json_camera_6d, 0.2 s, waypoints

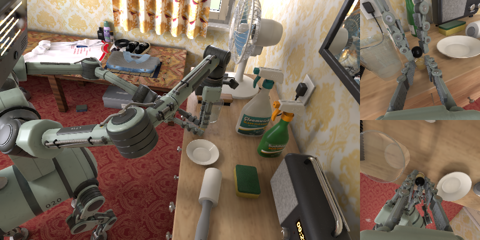R 83 0 826, -9 74 67, 6 68 -73, 23. L 72 29 856, 87 49 0, -34 61 -71, 27. Camera 609, 9 -74 -67
{"right": {"position": [0.083, 0.000, 0.826], "rotation": [0.994, 0.021, 0.104, 0.062, 0.677, -0.733], "gripper": 0.023}, "left": {"position": [0.072, 0.029, 0.856], "rotation": [0.354, -0.620, -0.700, -0.344, 0.609, -0.714], "gripper": 0.027}}

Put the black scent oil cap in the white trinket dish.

{"right": {"position": [0.083, -0.002, 0.825], "rotation": [0.909, -0.217, 0.355, 0.407, 0.642, -0.650], "gripper": 0.000}, "left": {"position": [0.072, 0.029, 0.856], "rotation": [0.351, -0.615, -0.706, -0.340, 0.618, -0.709], "gripper": 0.000}}
